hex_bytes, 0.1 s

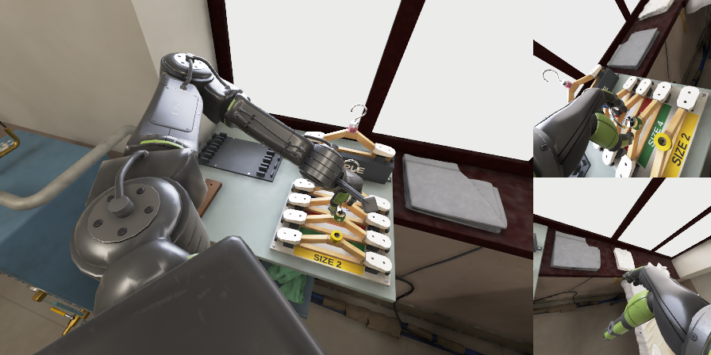R 517 243 154, 0 100 0, 81 0 59, 96, tips 15 -12 123, 21 106 124, 4 106 125, -13 107 122, -28 104 102. L 191 499 354, 0 100 -1, -79 0 -61, 40, tips 15 -20 124, 24 -74 125, 6 -75 125, -10 -40 66, -22 -39 59. Base. Head 54 48. Camera 642, 0 74 67, 100 0 0

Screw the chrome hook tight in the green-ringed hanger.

80080080080080080000080080080080080080080080080080080080080080080080780880380A7FF57D95E800800800800800800800800800800800800800800800800800800800800
